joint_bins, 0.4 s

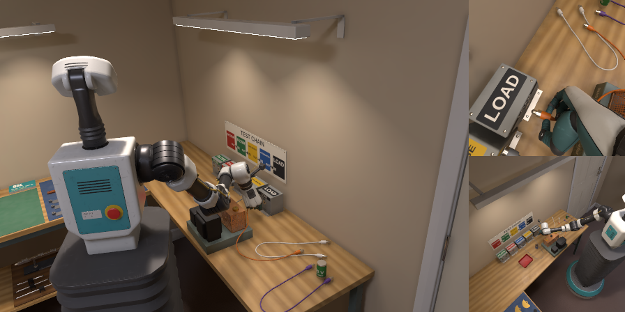R joints 29 23 55 5 -80 154, 511 -511 56, 62 -6 -78, -74 -36 -56, 2, tips 17 34 105, 19 57 107, 7 45 63, -10 43 56, -22 42 51. Torso joints 458. Base. Camera -981 -287 997, 91 -9 -41, -12 -99 -6

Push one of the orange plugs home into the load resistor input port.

134 127 113 129 136 128 0 128 130 127 128 127 127 128 128 127 127 129 127 128 128 128 128 128 128 128
